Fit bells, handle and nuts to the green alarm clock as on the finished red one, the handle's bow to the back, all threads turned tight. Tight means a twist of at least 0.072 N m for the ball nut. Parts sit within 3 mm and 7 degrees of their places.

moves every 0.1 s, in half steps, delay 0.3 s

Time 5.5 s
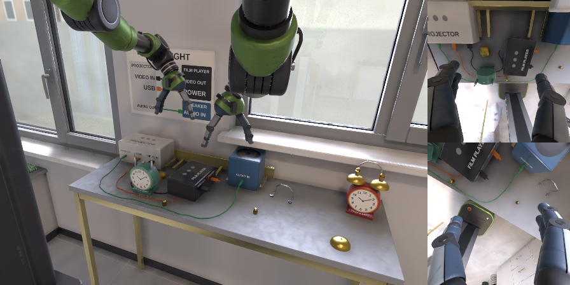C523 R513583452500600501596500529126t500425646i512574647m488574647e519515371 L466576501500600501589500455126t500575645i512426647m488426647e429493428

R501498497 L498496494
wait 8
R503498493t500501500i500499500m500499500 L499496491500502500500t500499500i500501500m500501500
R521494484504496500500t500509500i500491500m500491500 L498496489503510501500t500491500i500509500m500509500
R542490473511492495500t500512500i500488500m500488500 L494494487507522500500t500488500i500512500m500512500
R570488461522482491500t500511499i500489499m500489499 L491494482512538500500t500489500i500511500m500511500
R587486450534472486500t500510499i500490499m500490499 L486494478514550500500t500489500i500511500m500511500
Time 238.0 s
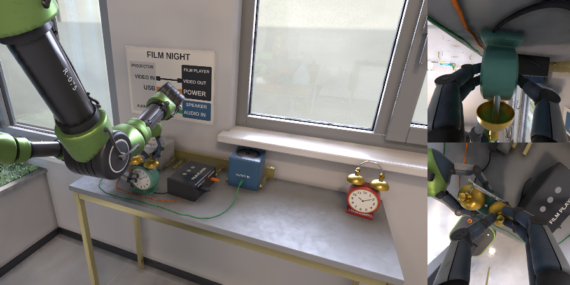C523 R446607474494597526598500522008t500488646i512513646m488513647e442562381 L434629480584542464539500592044t500530645i512470646m488470646e343570414

R494500500500618500500t500504498i500498500m500495499
R496498501500630500500t500505498i500498500m500495499
R496498501503632500500i500497499m500495498
R497498503503626500500i500497499m500496498
R496498501504590499500t500502500i500499500m500499500
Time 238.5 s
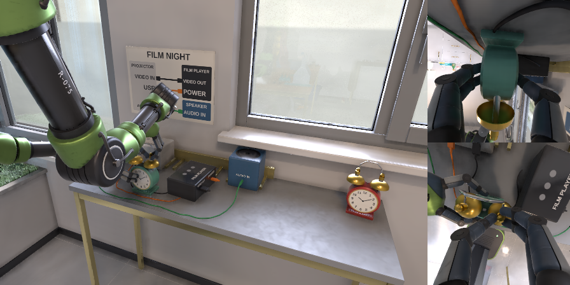C523 R446607474505597524599499484005t500489645i512510645m488511646e439565375 L434629480584542464539500592044t500530645i512470646m488470646e343570414

R497498500503540500500t500499500i500501500m500502500
R499500496501472499500t500498500i500503500m500503500
R502500493500416500500t500497500
R503500494500382500500m500502500
R504498496501370501500
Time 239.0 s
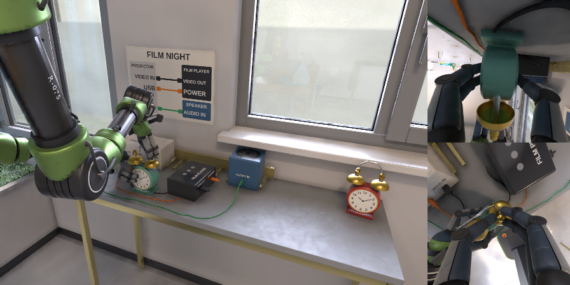C523 R446607475521597515560500420006t500489645i512512646m488512647e434567368 L434629480584542464539500592044t500530645i512470646m488470646e343570415

R504500499501366501500
R504498499500372503500t500503500i500497500m500496500
R503498497499410501500t500504500i500496500
Rt500504500m500501500
Rt500499500i500496500m500501500
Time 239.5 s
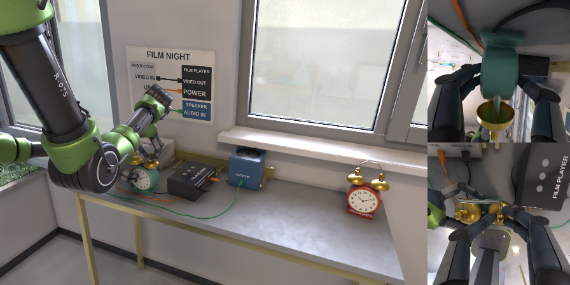C523 R446607474505597525599499484011t500486645i512514646m488514646e439565374 L434629480584542464539500592044t500530645i512470646m488470646e343570415

R500498500499502501500i500495500
R499500501500542500500i500495500
R497500500499584499500i500494500
R494500500499618499500t500503499i500498499m500497499
R494498500500630500500t500507498i500497498m500494498
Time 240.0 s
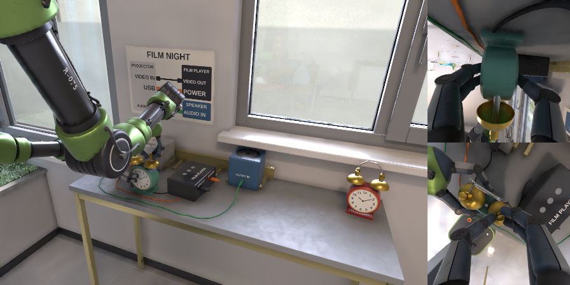C523 R446607474494597525597500522008t500487645i512510647m488514647e442562382 L434629480584542464539500592044t500530645i512470646m488470646e343570414

R494498500503634500500t500511496i500494496m500491497
R496498501503626500500t500507497i500495498m500494498
R496498501503590500500t500501500i500499500m500499500
R497498500503542500500t500497500i500502501m500502500
R499498496501472499500t500496500i500503500m500503500
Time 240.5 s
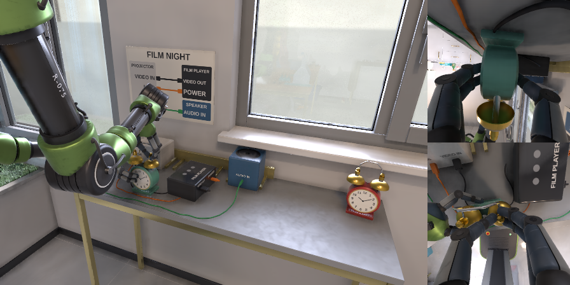C523 R446607475514597520585499448002t500489645i512506646m488512646e436567371 L434629480584542464539500592044t500530645i512470646m488470646e343570414

R499500493500418500500t500495500i500504500m500504500
R502500493500382500500t500498500
R501498496501370501500m500501500
R503498497501366501500m500498500
R504498499500374503500t500503501m500495500
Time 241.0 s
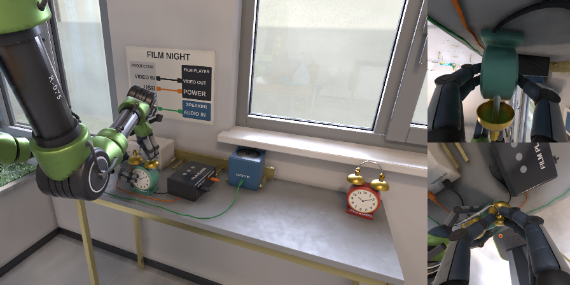C523 R446607474518597518574499433009t500486645i512509647m488515647e435567369 L434629480584542464540500592044t500530645i512470646m488470646e343570415

R503498497500412503500m500495500
R501498499499454501500t500504501m500495500
Rt500505500m500500499
R500498500499504499500t500501499m500498499
R499500501499544499500t500505497i500496498m500495498
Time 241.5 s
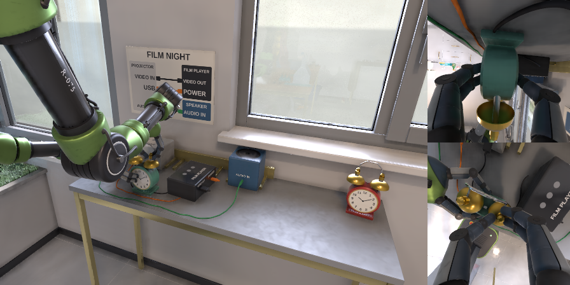C523 R446607474496597526598500517009t500487646i512511647m488514647e442563380 L434629480584542464539500592044t500530645i512470646m488470646e343570415

R497500500500586500500t500508496i500493497m500491497
R496500501500618500500t500506497i500495498m500494498
R496498501500630500500t500507497m500493497
R496498501501632499500t500508497m500493497
R497498503503626500500i500496499m500492498
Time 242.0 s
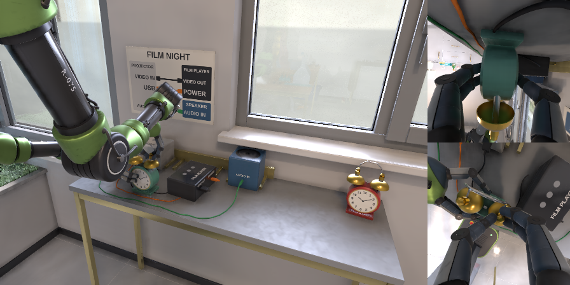C523 R446607474500597525600499503005t500489645i512509646m488513647e441564378 L434629480584542464539500592044t500530645i512470646m488470646e343570414

R496498501504590499500t500509496i500494498m500492498
Rt500510496
Rm500492497
R499498499
hold
